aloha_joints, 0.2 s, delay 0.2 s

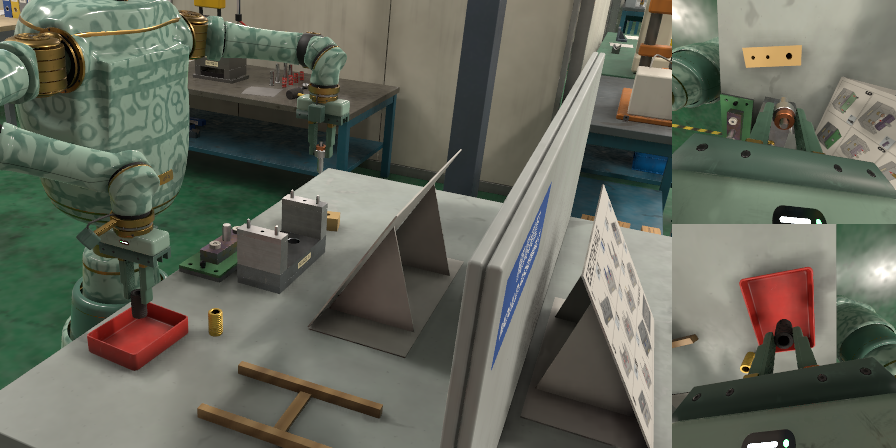R joints 93 77 -111 118 101 -83 -22, 368 -377 96, 0 -1 -100, -100 1 0, 25. L joints 88 40 -79 106 126 -119 15, 459 172 217, 0 0 -100, 100 -1 0, 29. Torso joints 364. Base. Camera 1040 -1167 687, -34 85 -41, 92 39 5
[1.528, 0.698, -1.385, 1.849, 2.200, -2.083, 0.258, 0.26, 1.630, 1.340, -1.938, 2.059, 1.771, -1.448, -0.383, 0.23, 0.364, 0.000, 0.000, 0.000]

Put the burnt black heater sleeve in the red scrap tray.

[1.529, 0.698, -1.385, 1.849, 2.202, -2.084, 0.259, 0.14, 1.608, 1.328, -1.942, 2.046, 1.748, -1.421, -0.389, 0.10, 0.364, 0.000, 0.000, 0.000]
